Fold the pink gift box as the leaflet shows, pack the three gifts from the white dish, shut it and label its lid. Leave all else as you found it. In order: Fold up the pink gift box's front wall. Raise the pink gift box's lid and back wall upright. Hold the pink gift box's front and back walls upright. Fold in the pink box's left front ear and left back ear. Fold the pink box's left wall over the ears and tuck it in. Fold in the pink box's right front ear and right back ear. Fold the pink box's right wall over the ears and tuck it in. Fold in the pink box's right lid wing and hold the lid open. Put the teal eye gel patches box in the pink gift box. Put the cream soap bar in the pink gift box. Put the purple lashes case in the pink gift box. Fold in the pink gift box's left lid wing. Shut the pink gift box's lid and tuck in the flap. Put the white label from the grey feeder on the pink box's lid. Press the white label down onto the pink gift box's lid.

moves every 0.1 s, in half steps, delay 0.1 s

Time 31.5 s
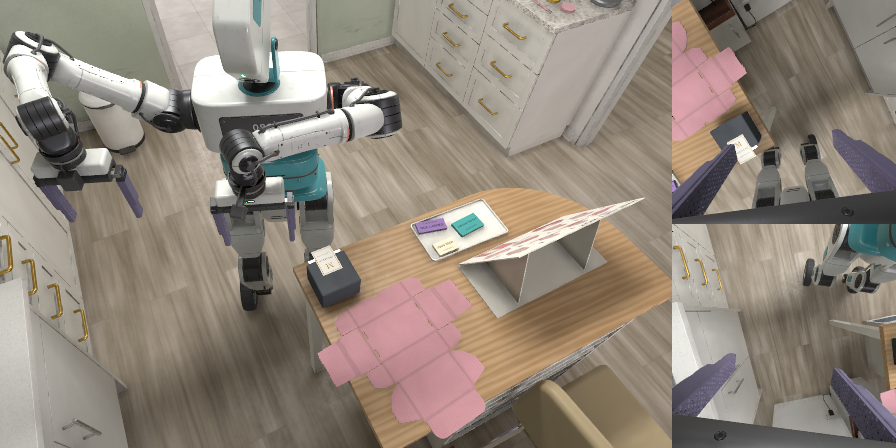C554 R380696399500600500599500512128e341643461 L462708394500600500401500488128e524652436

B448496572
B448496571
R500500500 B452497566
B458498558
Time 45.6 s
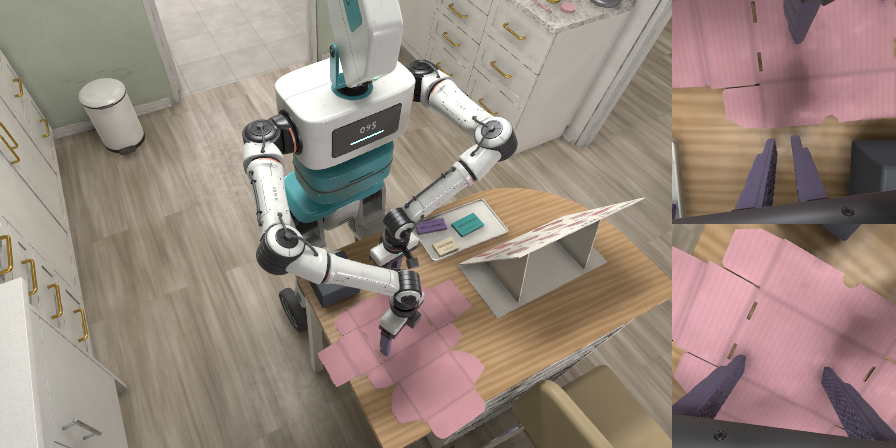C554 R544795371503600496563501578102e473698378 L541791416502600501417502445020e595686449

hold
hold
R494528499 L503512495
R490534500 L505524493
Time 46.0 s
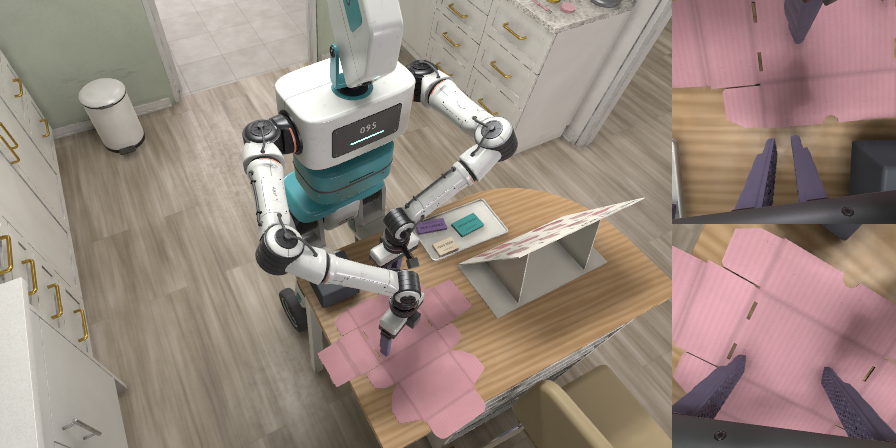C554 R544795371504600497563500578102e473698378 L541792416502600500417502445020e596686449

R490536500 L507522493
L508514488e498504498
L508508485e500500500
L507504483500500502500e500500500
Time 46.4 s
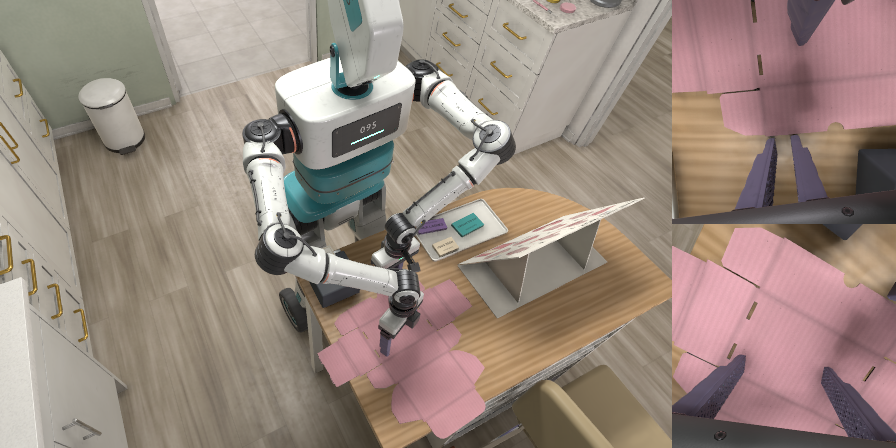C554 R544795371504600496563500578102e472698378 L542795415501600501417501445020e595689448

L508500485495500507500e520500511
L508494488488500514500e541496524
L508492486485502519500e550494532
L510492486485506521500
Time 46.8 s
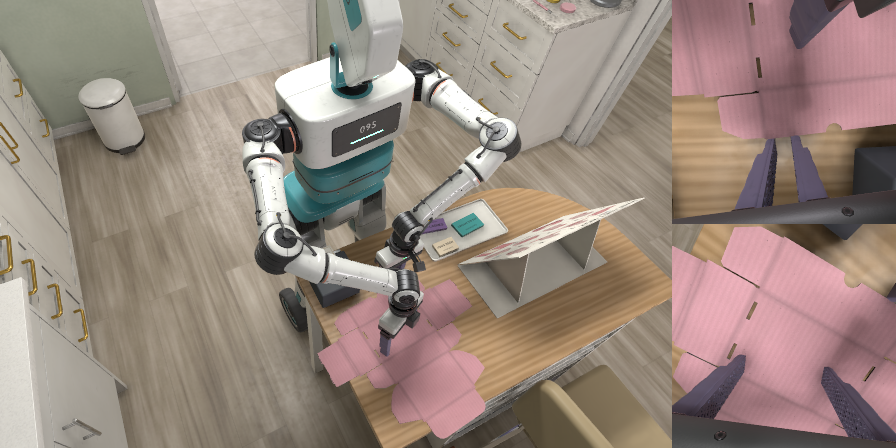C554 R544795371505600496563500578102e472698378 L542795414493600496416492446020e599689451

L510492486483518519500
L510494486478526516500
L508490486468518516500
L508484486458506517500
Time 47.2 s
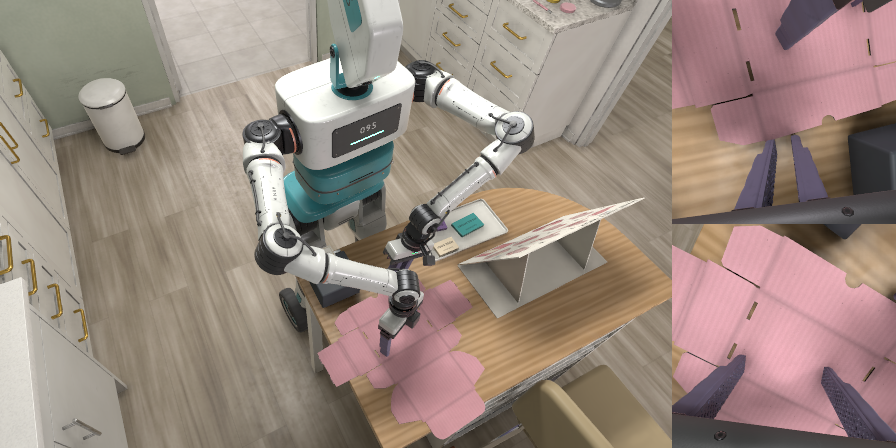C554 R544795371505600496563500577102e472698378 L543794414477596486412473460020e610690459

L508476485455502522500
L509470482459502523500
L512464478470500523500
L518462473482500523500
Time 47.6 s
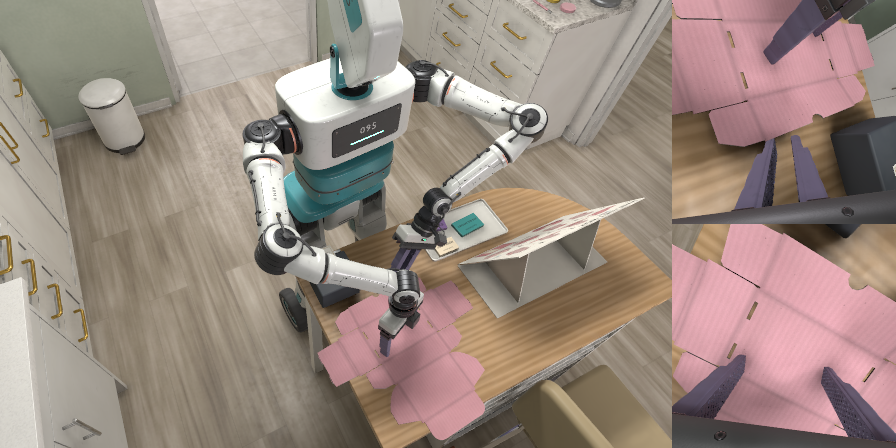C554 R544795371505600496564500577102e472698378 L544789413461583459419449473020e624696473

L521466466490502522500e509462519
L524470463495504519500e495440497
L524478463498502513500e490452490
L522488464499500506500e492478491
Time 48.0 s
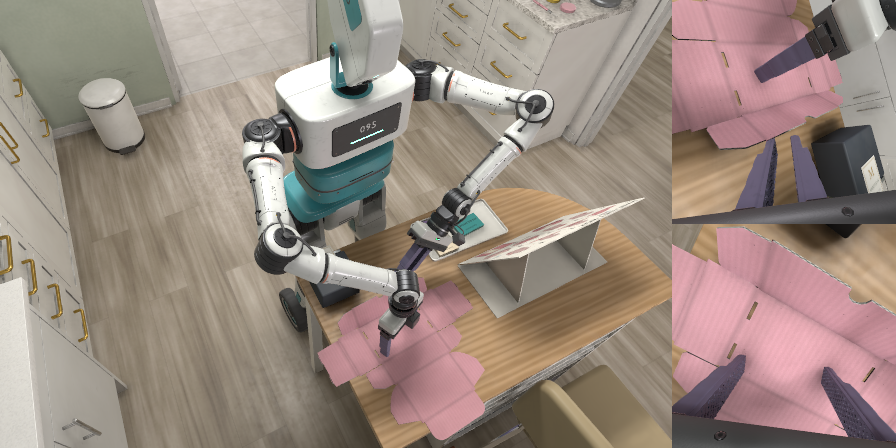C554 R544795371505600496564500577102e472698378 L547781409447572456428434478019e627689479

L518492464499498504500e505518507
L519492466499498506500e519550527
L523498466503500508500e517566530
L529502458505500507500e510568521
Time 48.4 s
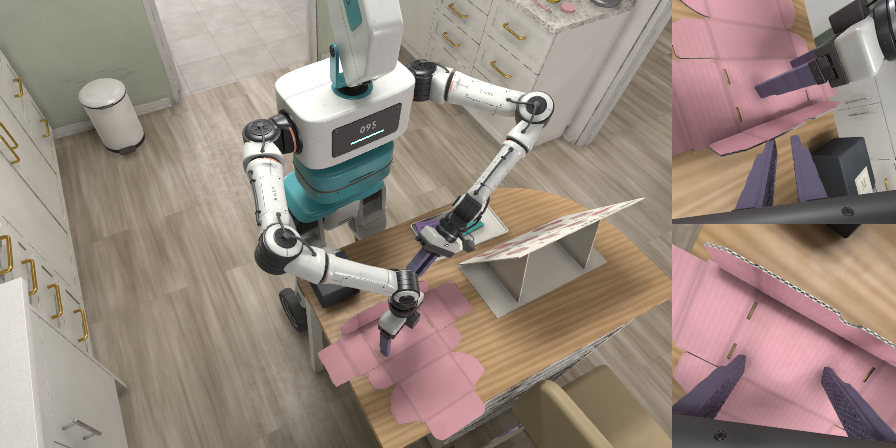C554 R544795371505600496564500577102e472698378 L550780403444570456431431478020e628692481

L529508458507500507500e501554508
L527514459507500507500e493540493
L519514470
L512510486502498502503
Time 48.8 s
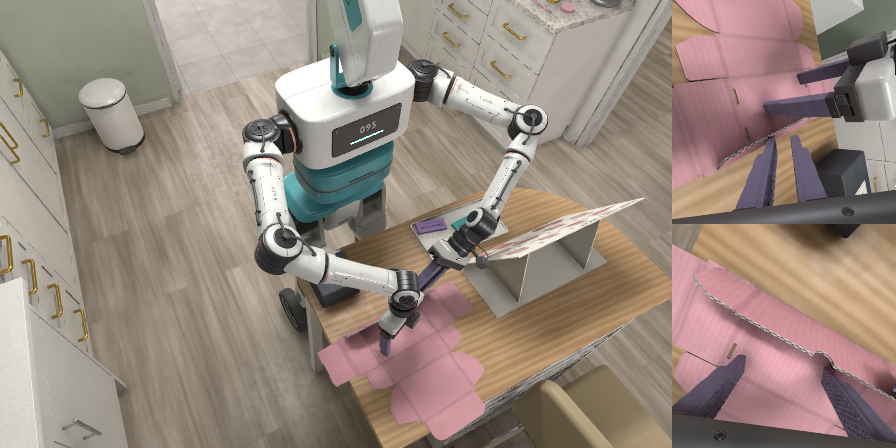C554 R544795371505600496564500577102e472698378 L554781395439569460435428475019e629705483

R492522503 L509490494502494498500
R496502503499498506503 L512468498499488492525
R493482485499504504500 L507454495497490480500
R487464460498514502504 L499456496494498466540
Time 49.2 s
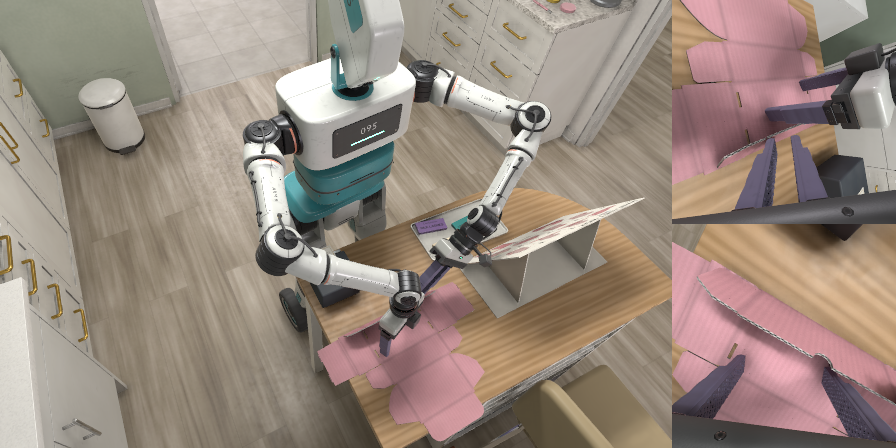C554 R544794371503600497564501577103e472698378 L556777395444571457434431471030e629701483

R481462450500532502500 L489478484497500458540e444380432
R484474454502552502503 L483506462501498455540e429424419
R487486462504564501500 L481536450502494451524e411468404
R490490465506568501503 L479556449500492443500
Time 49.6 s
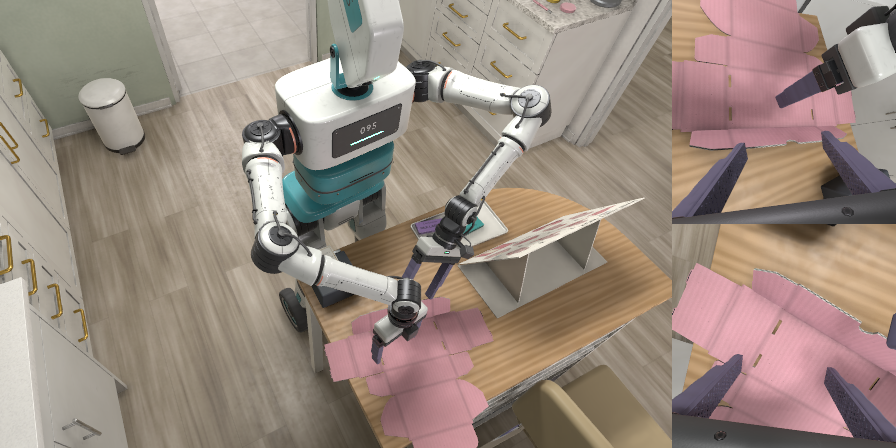C554 R540787360501600497584501554110e470695378 L554775389470585456415455472104e619679470

R488490466506568501500 L480564457498494441500
R488490466506568499500 L482566467497494448500
R490490467506566501500 L490558475498496462500e420554447
R490490467504566501505 L495548483496498474500e458566471
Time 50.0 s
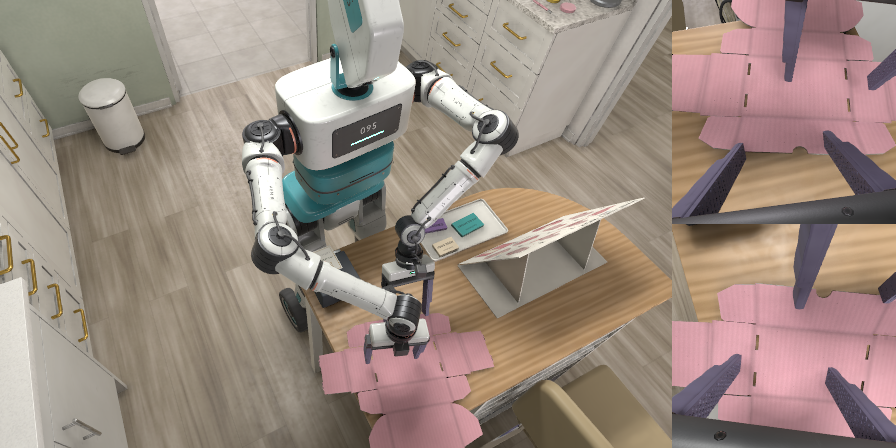C554 R538785353500600502600499505113e470695378 L550788380508589455406492468104e593680449

R491490469504568501500 L498536490496498487500e486552488
R490492465506568501503 L498524498e502536498
R495498468506566499500 L495514507
R500506474506566501503 L489514520
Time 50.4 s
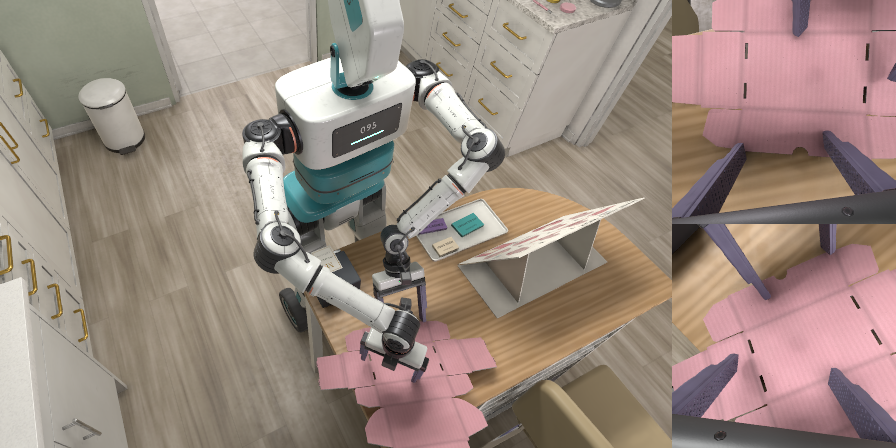C554 R536782346502600506589501454121e471696378 L549793379517586452406500467104e588691445

R507514481504564501500 L480514536
R512520488504562501503 L474512549
R512522490504554499500 L472512551
R513522492504546499500 L474512547e485498494
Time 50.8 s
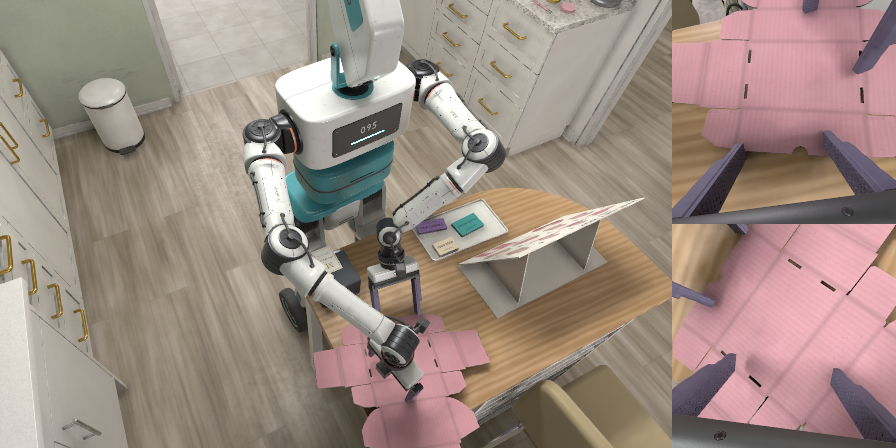C554 R537786342505599509557505418127e475699379 L545793385516586451406498466104e589692445

R511518494502536500500e515506504 L482518536e491506497
R509512494502526500500 L491524520e502520500
R505506495500516500500 L496526515
hold
